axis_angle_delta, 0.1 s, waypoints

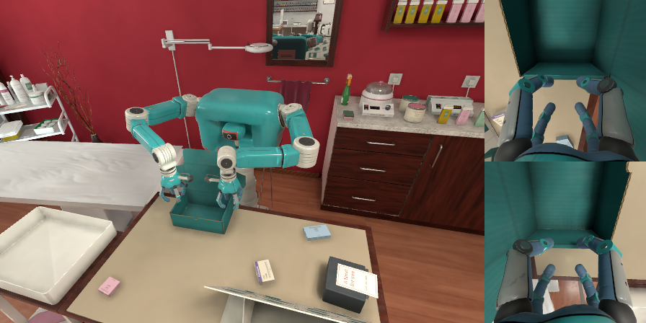R 506 -132 114, -2 1 -100, 78 -63 -2, 51, tips 0 -32 123, 32 0 123, 0 32 123, -32 0 123. L 480 111 121, 0 0 -100, -63 -78 0, 50, tips 0 31 123, 32 0 123, 0 -32 123, -32 0 123. Base. Camera 1163 422 817, -78 -29 -56, -32 95 -4

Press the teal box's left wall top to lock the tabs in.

right position: 0.1 -0.8 0.1; rotation: 0.69 -0.13 -0.71 0.3; gripper: 5.1; thumb: 0.0 0.0 0.0; index: 0.0 0.0 0.0; middle: 0.0 0.0 0.0; ring: 0.0 0.0 0.0
left position: 0.0 0.0 0.0; gripper: 5.0; thumb: 0.0 0.1 0.0; index: 0.0 0.0 0.0; middle: 0.0 0.0 0.0; ring: 0.0 0.0 0.0
base: -0.1 0.0 0.0
